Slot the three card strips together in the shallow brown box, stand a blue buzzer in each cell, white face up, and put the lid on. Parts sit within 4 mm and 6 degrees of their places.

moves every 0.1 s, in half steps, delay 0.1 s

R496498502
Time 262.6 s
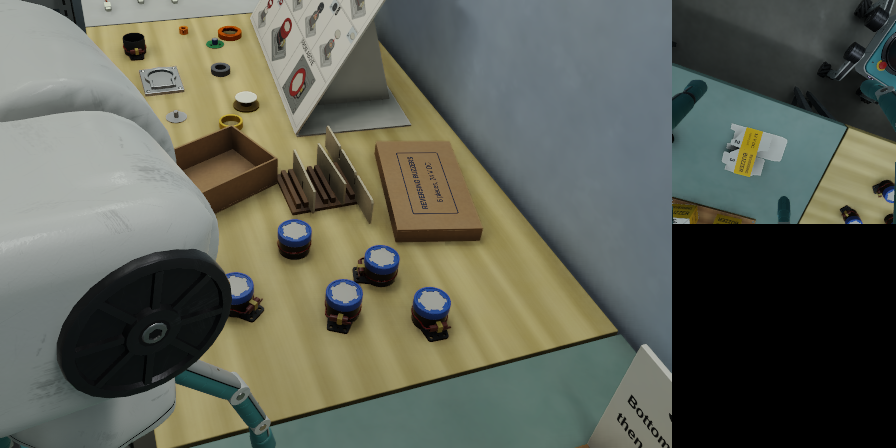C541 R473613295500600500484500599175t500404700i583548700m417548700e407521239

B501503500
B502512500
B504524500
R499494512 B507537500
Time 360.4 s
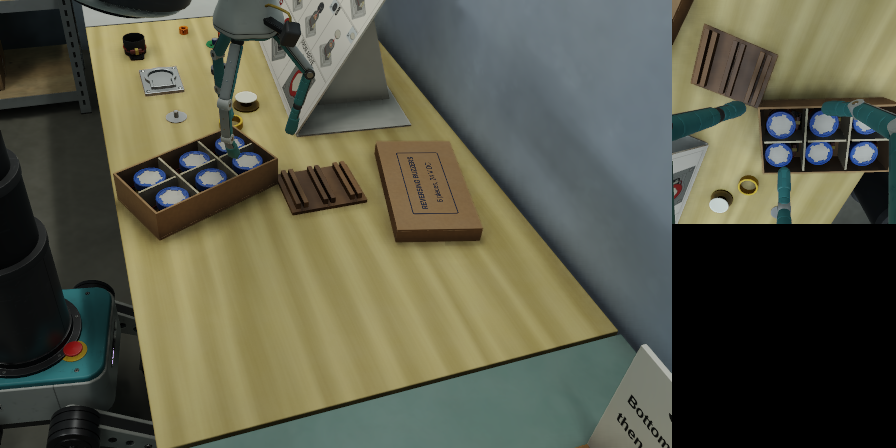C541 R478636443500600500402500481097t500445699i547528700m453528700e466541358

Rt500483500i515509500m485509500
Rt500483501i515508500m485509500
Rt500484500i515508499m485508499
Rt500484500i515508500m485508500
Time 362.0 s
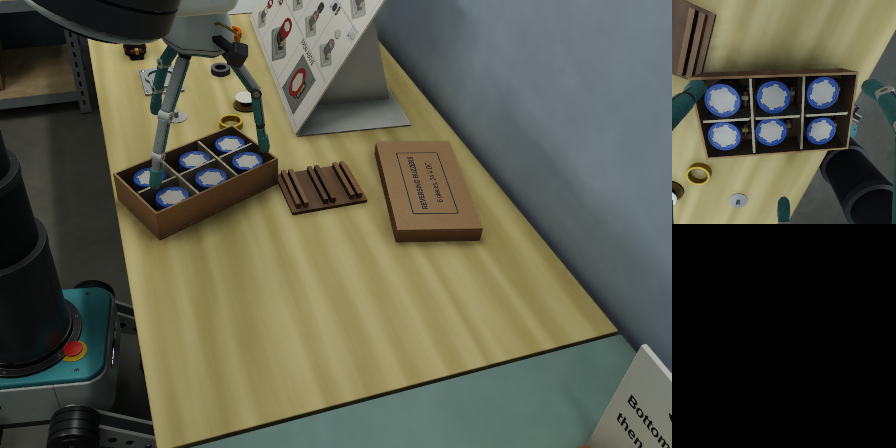C541 R456641439488599498403487481175t500404700i584548700m416548700e464545355

R486526499
R498518501
R501508502
R503502501
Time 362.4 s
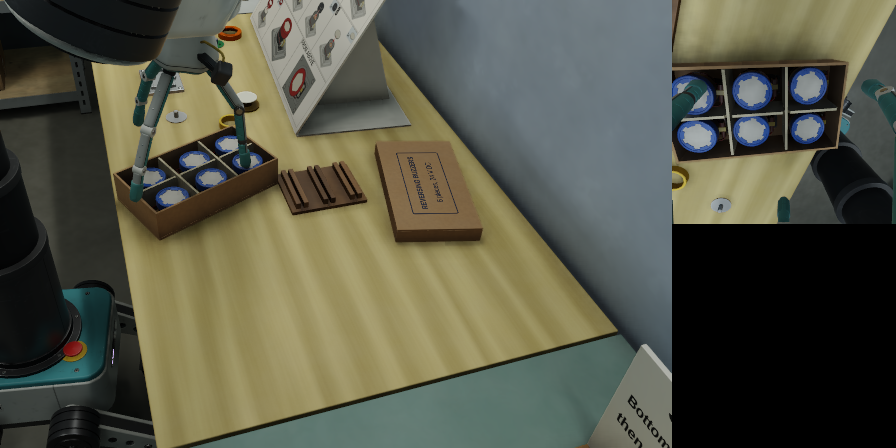C541 R452645438484599497403484481175t500404700i584548700m416548700e463548355

R504500500
R505500502
R505492502
R501480502
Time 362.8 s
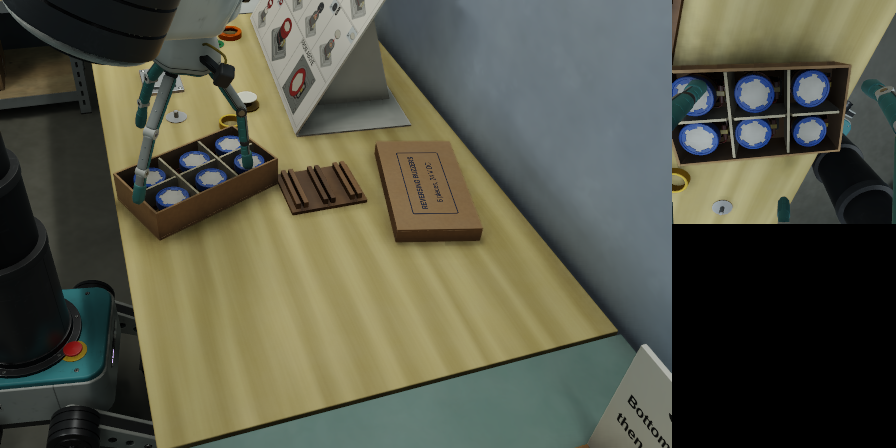C541 R453646438485599498403485481175t500404700i584548700m416548700e463548355

R498462501
R498448501
R498444501
R497450504
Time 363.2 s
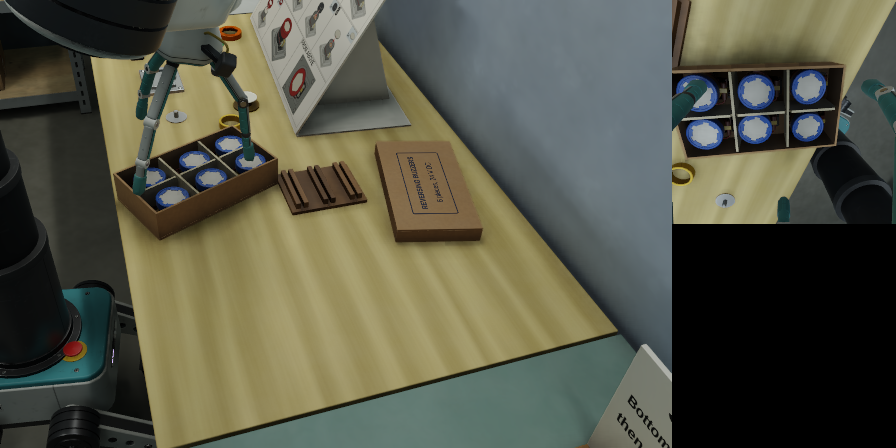C541 R453641438485599498403485481175t500404700i584548700m416548700e463546354

R496464502
hold
hold
R498498501
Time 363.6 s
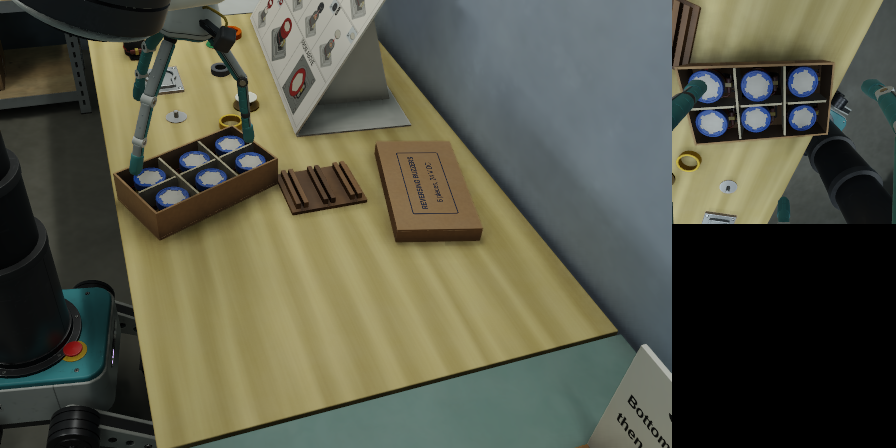C541 R453634438485599498403484481175t500404700i584548700m416548700e463543353

hold
hold
R487502505
R473508508e502502504
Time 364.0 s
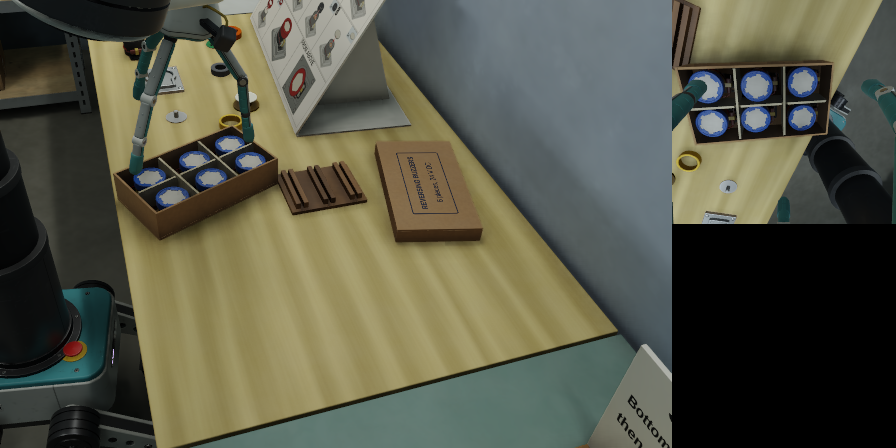C541 R453634438484599498403484481175t500404700i584548700m416548700e463543353

R449516511
R432524516
R417528520
R415532519
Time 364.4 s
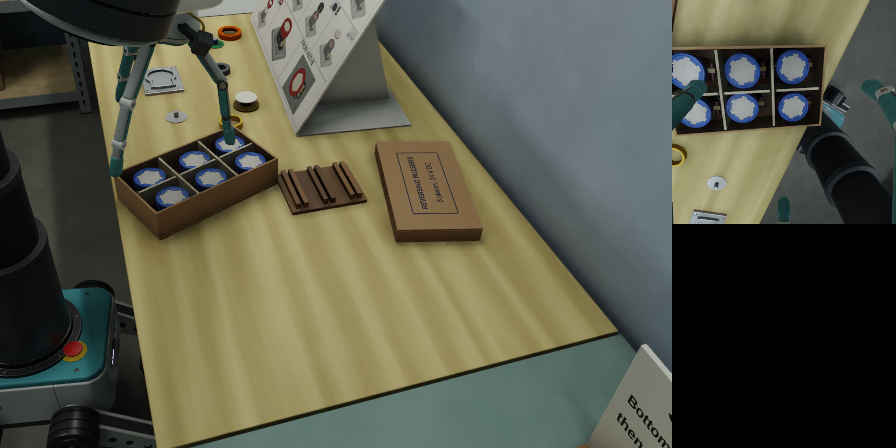C541 R445637439485599497403484481175t500404700i584548700m416548700e464545355

R433534515
R454536511
R476530506
R488522502
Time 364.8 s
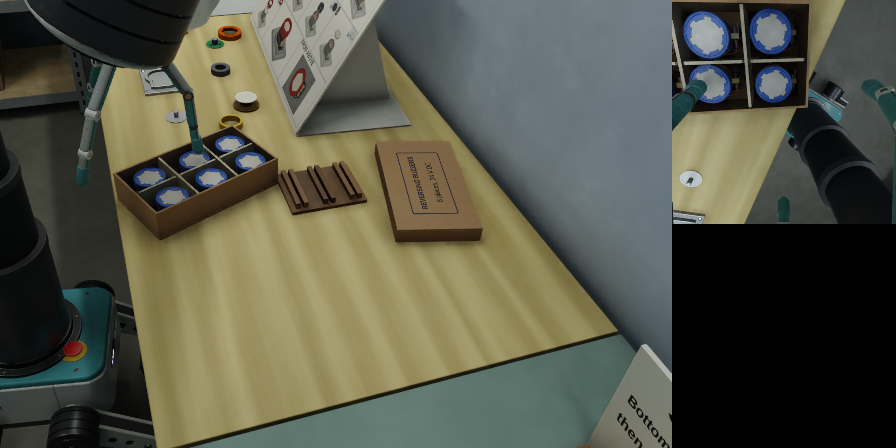C541 R434644442485599497403484481175t500404700i584548700m416548700e465551360

R494512501
R494504501
R493500499
R491500500
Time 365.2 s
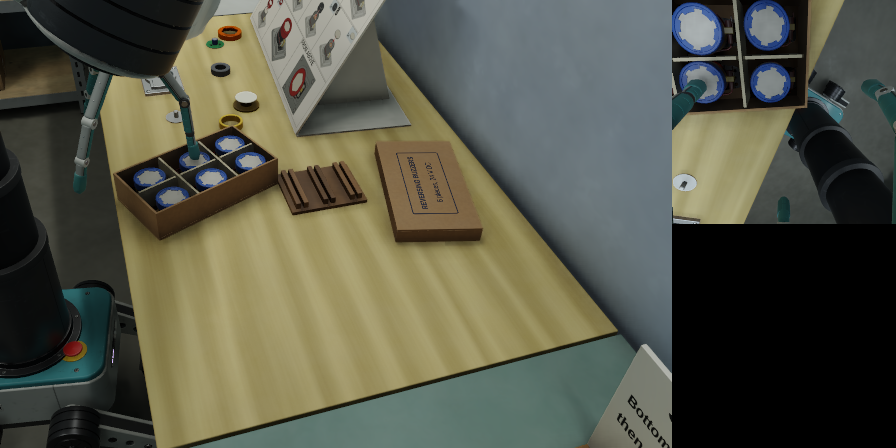C541 R433646442485599498403485481175t500403699i584548700m416548700e464553360

R491498500
R492496502
R494486501t500502501
R496474502
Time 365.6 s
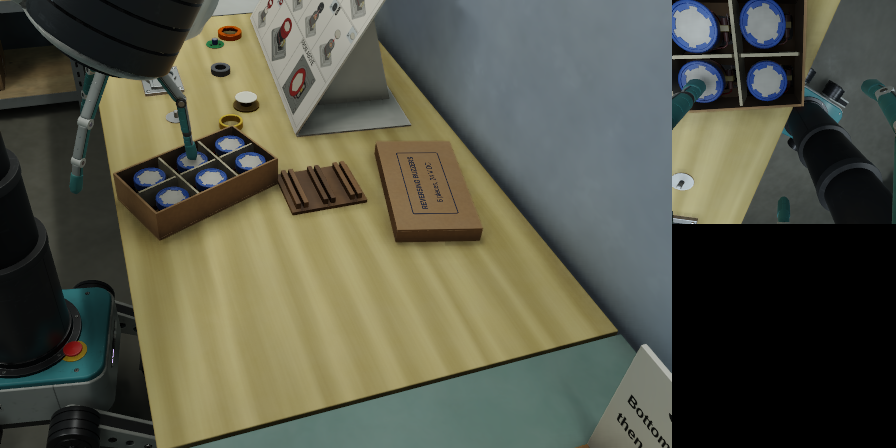C541 R432646441485599498403485481175t500403699i584548700m416548700e464553360

R498458501t500501500e505470493
R498446501e506466494
R498446501
R496454502t500499500
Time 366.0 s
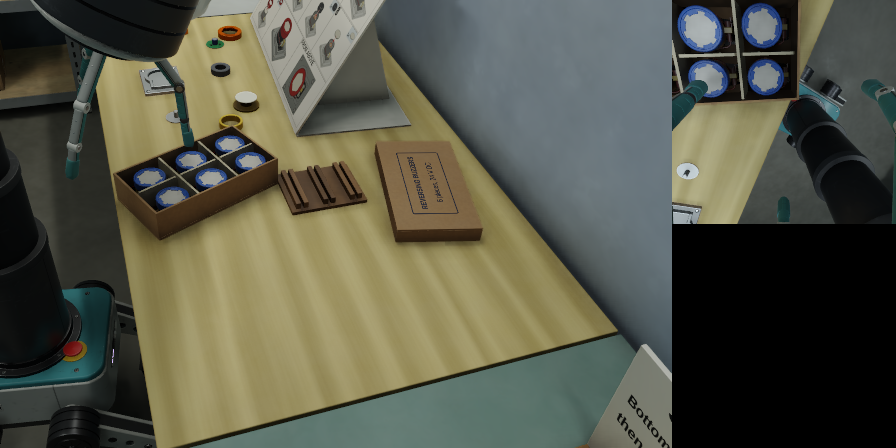C541 R432639441485599498403484481175t500404700i584548700m416548700e465550360

R496472502
hold
hold
hold
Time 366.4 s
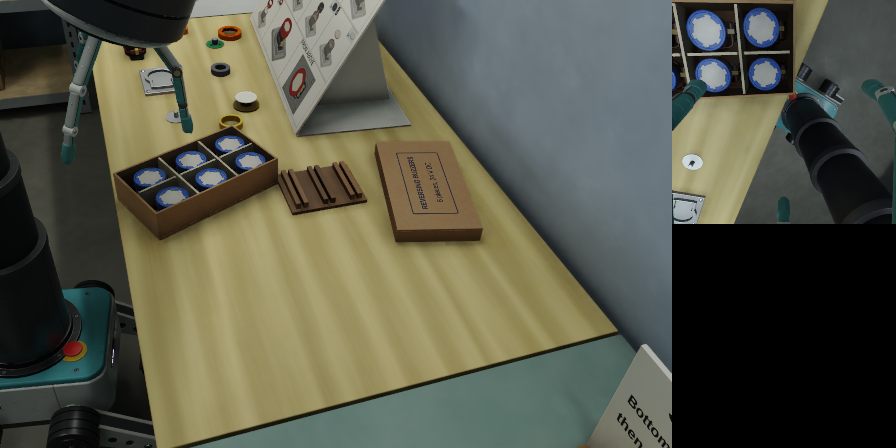C541 R432634441485599498403484481175t500403700i584548700m416548700e466547359

R510498501499500498500t500503500i497498500m503499500
R526500502t500504501i495497501m505498501
R554500503501502497500t500508502i490494503m510494503
R581502502501502497500t500500499i501501500m499500500
R606504502502502495500t500504500i496498501m505497501
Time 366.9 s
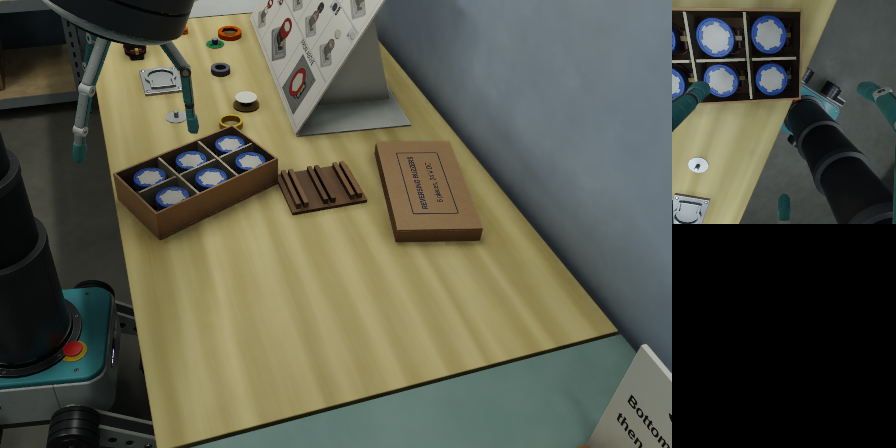C541 R436634442485599497403485481169t500408701i578545701m421545701e466546359

R620506503501504493500t500498499i503502498m497502498
R627506504501504493500t500503501i497498501m504498501e502480495
R629506503501504493500t500498499i503502498m496502498
R629506503501504493500t500498499
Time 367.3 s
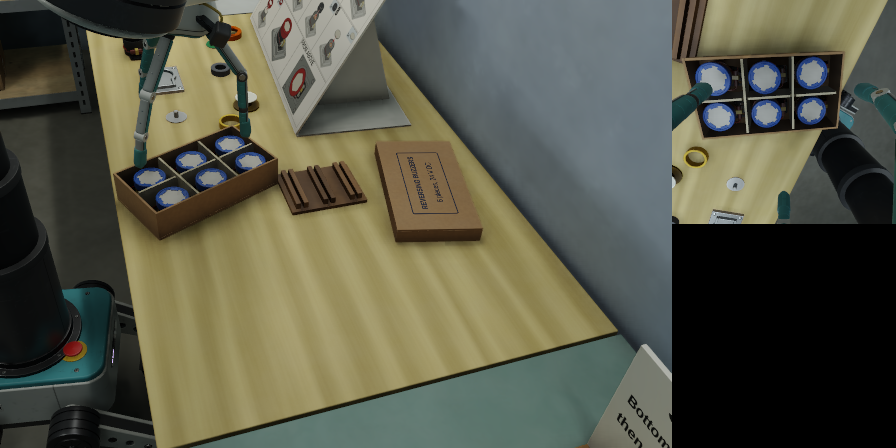C541 R456635442488599498402488483167t500409700i578545701m423545701e465544357

R629504503501504493500
R629504503501504493500
R629504503501504493500
R629504503501504493500
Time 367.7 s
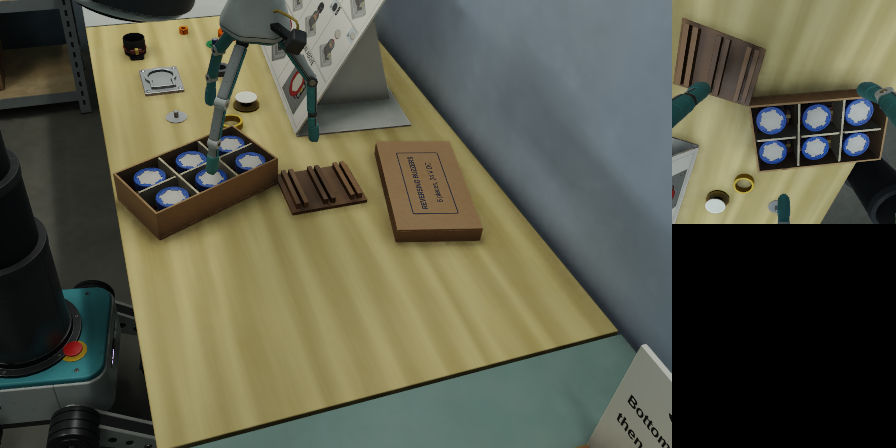C541 R479637442491600499401491485172t500408699i580546700m420546699e467542359

R629506503501504493500
R629506503501504493500
R627504504500504491500e519500544
R627504504500502491500e519500549
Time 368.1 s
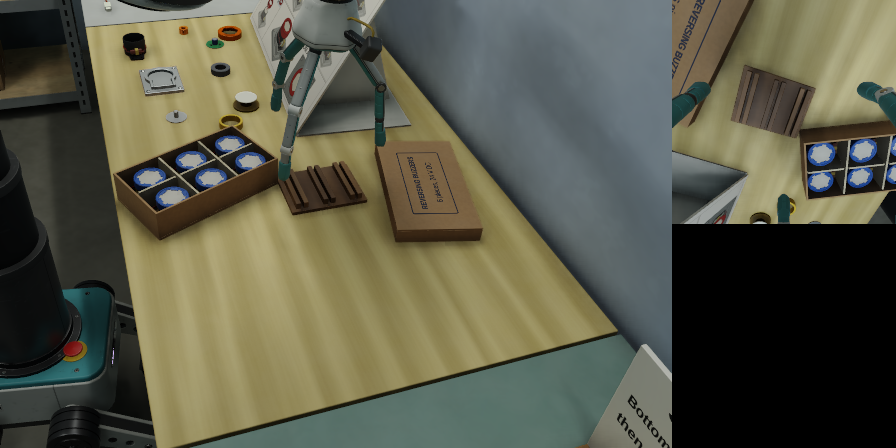C541 R502638443494600499401494488172t500408699i580546699m420546699e470543365

R627504504501502490500e520504553
R620510503501504493500e517508557
R606514502501504493500
R574518503
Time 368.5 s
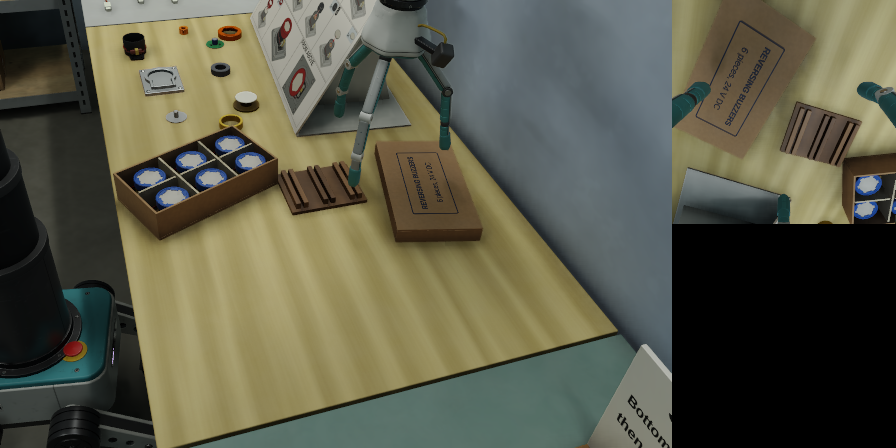C541 R524640443498600500401498489172t500408699i580546699m420546699e473543375

R542520502
R517514502
hold
hold
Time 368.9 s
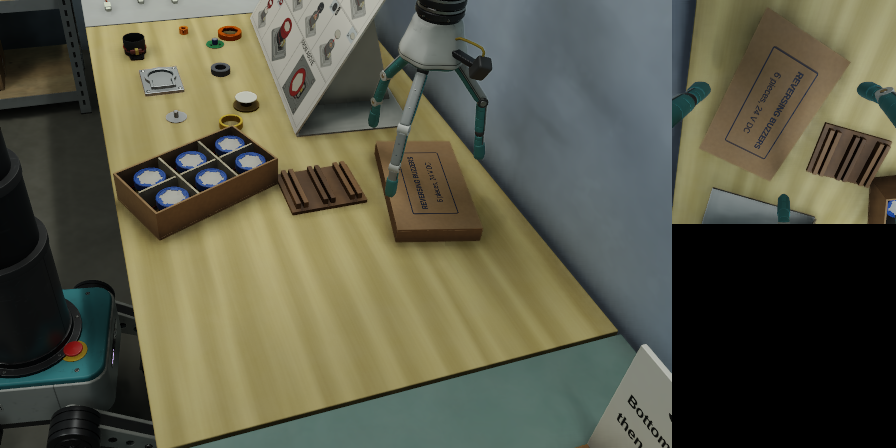C541 R535643443499600500400499490172t500408699i580546699m420546699e475545382

hold
hold
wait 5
R496510502
R496526502
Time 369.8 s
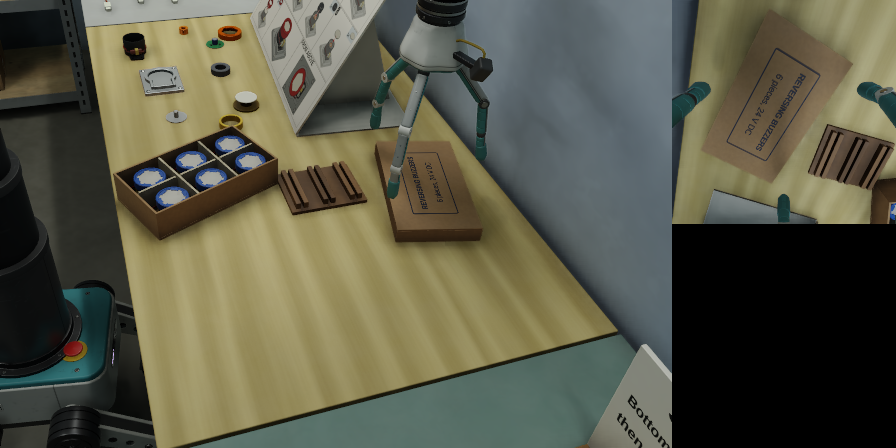C541 R535643443500600500400500490172t500408699i580546699m420546699e475545382

R496546502
R496558502
R496556500
R497544499
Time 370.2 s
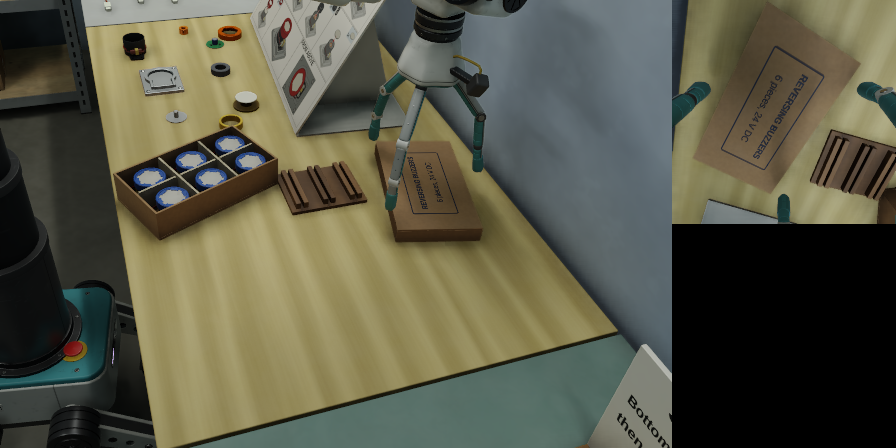C541 R535650444500600500400500490172t500408699i580546699m420546699e475549384

R496526500
hold
hold
hold
